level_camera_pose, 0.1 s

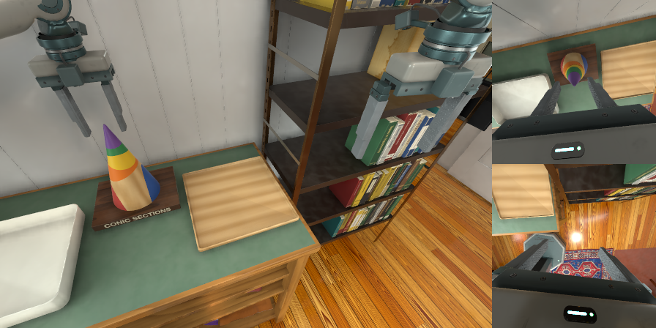R 282 268 343, 1 100 0, 99 -1 14, 128. L -342 307 466, 0 100 0, 95 0 30, 69. Base. Camera 576, 0 67 74, 100 0 0
R570567336501600500599499514128 L414577367500600500595500530069 B500500500

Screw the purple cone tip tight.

R571567336501600500599499514128 L417564359500600500595500530073
